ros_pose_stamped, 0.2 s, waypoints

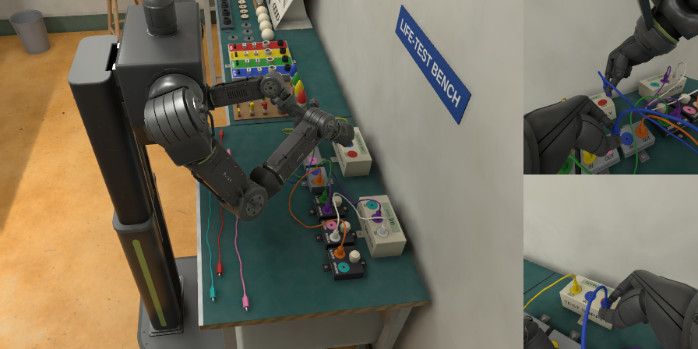R 510 106 163, -2 51 -86, 100 1 -1, 1, tips 16 30 104, 13 50 105, 5 38 53, -9 36 47, -18 35 43. L 418 133 138, -1 -52 -86, -100 0 1, 2, tips 13 -29 104, 13 -49 106, 6 -38 52, -8 -36 47, -18 -35 42. Base. Camera 157 -894 1050, 8 70 -71, 99 -12 0
right_pose: {position: {x: 0.5100, y: 0.1060, z: 0.1632}, orientation: {x: -0.679, y: -0.685, z: -0.181, w: 0.191}}
right_gripper: {position: 0.0010}
right_thumb: {thumb_x: 0.0159, thumb_y: 0.0305, thumb_z: 0.1042}
right_index: {index_x: 0.0130, index_y: 0.0505, index_z: 0.1050}
right_middle: {middle_x: 0.0053, middle_y: 0.0377, middle_z: 0.0528}
right_ring: {ring_x: -0.0089, ring_y: 0.0358, ring_z: 0.0468}
right_little: {little_x: -0.0183, little_y: 0.0354, little_z: 0.0426}
left_pose: {position: {x: 0.4176, y: 0.1330, z: 0.1379}, orientation: {x: 0.681, y: -0.682, z: 0.185, w: 0.193}}
left_gripper: {position: 0.0020}
left_thumb: {thumb_x: 0.0134, thumb_y: -0.0292, thumb_z: 0.1040}
left_index: {index_x: 0.0131, index_y: -0.0494, index_z: 0.1059}
left_middle: {middle_x: 0.0056, middle_y: -0.0382, middle_z: 0.0522}
left_ring: {ring_x: -0.0081, ring_y: -0.0363, ring_z: 0.0469}
left_little: {little_x: -0.0184, little_y: -0.0350, little_z: 0.0425}
base: {forward: 0.0000, left: 0.0000, turn_left: 0.000}

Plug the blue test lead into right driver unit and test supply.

right_pose: {position: {x: 0.5534, y: 0.1487, z: 0.1436}, orientation: {x: -0.663, y: -0.666, z: -0.241, w: 0.243}}
right_gripper: {position: 0.0000}
right_thumb: {thumb_x: 0.0156, thumb_y: 0.0534, thumb_z: 0.0942}
right_index: {index_x: 0.0171, index_y: 0.0291, index_z: 0.0951}
right_middle: {middle_x: 0.0053, middle_y: 0.0378, middle_z: 0.0528}
right_ring: {ring_x: -0.0090, ring_y: 0.0360, ring_z: 0.0465}
right_little: {little_x: -0.0178, little_y: 0.0346, little_z: 0.0433}
left_pose: {position: {x: 0.4407, y: 0.1120, z: 0.1095}, orientation: {x: 0.666, y: -0.662, z: 0.242, w: 0.244}}
left_gripper: {position: 0.0000}
left_thumb: {thumb_x: 0.0153, thumb_y: -0.0524, thumb_z: 0.0934}
left_index: {index_x: 0.0180, index_y: -0.0253, index_z: 0.0949}
left_ring: {ring_x: -0.0082, ring_y: -0.0356, ring_z: 0.0466}
left_little: {little_x: -0.0182, little_y: -0.0350, little_z: 0.0424}
